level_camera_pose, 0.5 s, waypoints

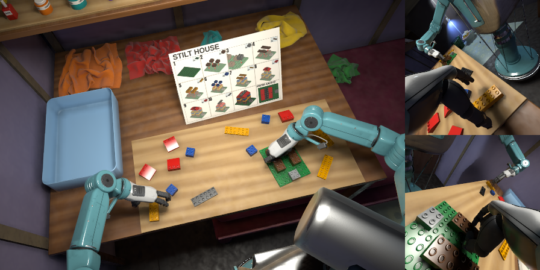R 202 1035 432, -3 100 1, -91 -3 -42, 8, tips 18 30 106, 18 62 108, 6 45 63. L -242 1001 264, 0 100 0, -100 0 -8, 95, tips 15 9 124, 23 -99 126, 6 -103 125. Base. Camera 1851, -6 89 46, 100 7 0
R551759358497600501409497458008t500500500i500500500m500500500 L440750316500600500400500492095t500500500i500500500m500500500 B500500500

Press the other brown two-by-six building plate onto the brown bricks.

R551759358497600501409497458012t500497500i500503500m500500501 L440752315500600500401500490050t500477501i500519499m500523500
